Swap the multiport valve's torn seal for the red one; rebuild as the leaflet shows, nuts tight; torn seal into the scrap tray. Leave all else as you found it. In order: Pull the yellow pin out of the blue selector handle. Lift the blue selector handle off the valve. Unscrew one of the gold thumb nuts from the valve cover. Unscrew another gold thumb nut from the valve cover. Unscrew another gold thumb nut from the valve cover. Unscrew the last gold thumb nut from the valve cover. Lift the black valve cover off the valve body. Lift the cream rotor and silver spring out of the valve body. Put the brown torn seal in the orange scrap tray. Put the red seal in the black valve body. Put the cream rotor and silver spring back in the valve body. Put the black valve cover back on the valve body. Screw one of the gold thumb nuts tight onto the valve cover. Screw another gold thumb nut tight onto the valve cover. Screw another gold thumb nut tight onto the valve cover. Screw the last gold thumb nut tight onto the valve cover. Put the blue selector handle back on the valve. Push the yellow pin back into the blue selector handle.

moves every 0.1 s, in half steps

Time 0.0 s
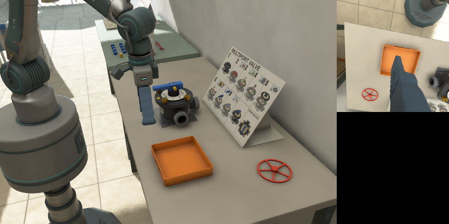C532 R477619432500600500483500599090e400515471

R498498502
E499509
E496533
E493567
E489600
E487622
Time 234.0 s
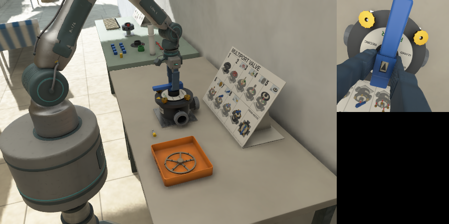C532 R496657543500600500471500596029e441528502

R496504501
hold
R499502502
R502502501
R502504501
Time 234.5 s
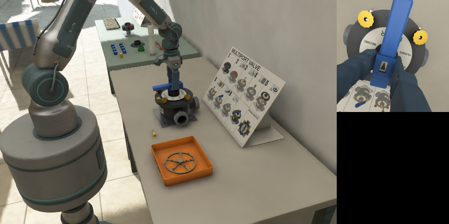C532 R496657543500600500471500596029e441528502

R502504499
R503502497
hold
R502502494
R502504492
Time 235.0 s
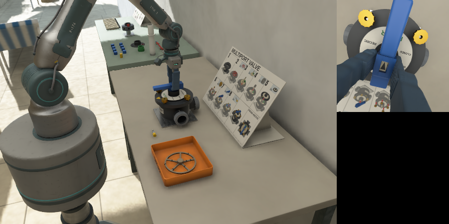C532 R497657543499600500471500596029e441528502

R502502492
R500502492
R498502491
R496502493
R496502493
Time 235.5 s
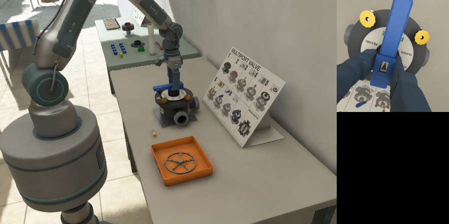C532 R497657543499600500471500596029e441528502

R494502492
R492504493
R491502495
R490504497
hold
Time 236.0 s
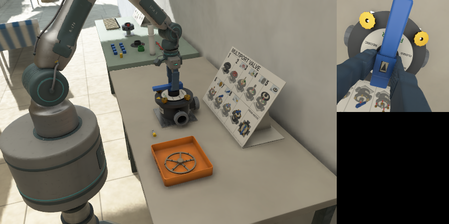C532 R496657543500600500471500596029e440527502

R492504500
R493504504
R493504504
R493504502
R494504505
R496504505
R498504508
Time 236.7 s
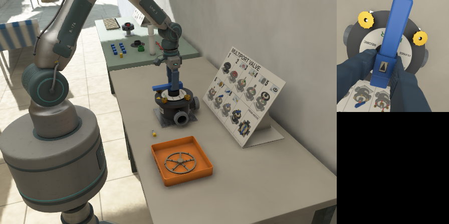C532 R496657543500600500471500596029e440528502

R498502508
R500502508
R502504507
R501504502
R501502498
R499502496500498500500
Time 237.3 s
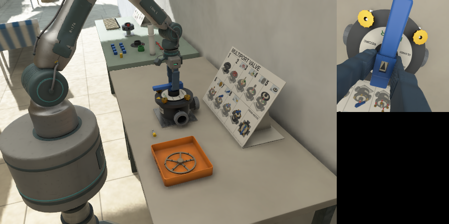C532 R496657543499600500471500596029e441528502

R498502493
R496504492
hold
R495502494
hold
R497502495
R501504496
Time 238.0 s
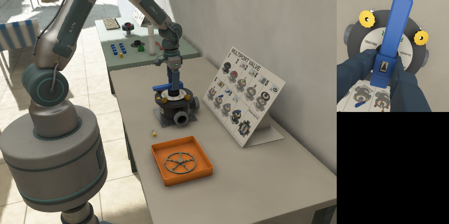C532 R496657543499600500470500596029e441528502

hold
R502504494
R502502492
hold
R502504492
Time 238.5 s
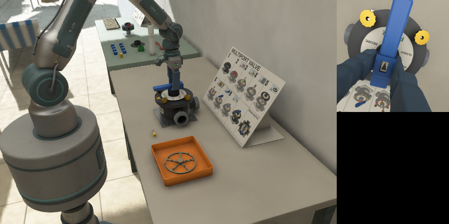C532 R497657543499600500470500596029e441528502

R503504490
R504502489
R502502486
R499498497500500500500
hold
hold
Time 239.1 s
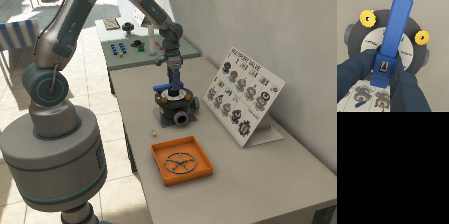C532 R497657543499600500470500596029e441528502

hold
hold
hold
R499498496500500500515
hold
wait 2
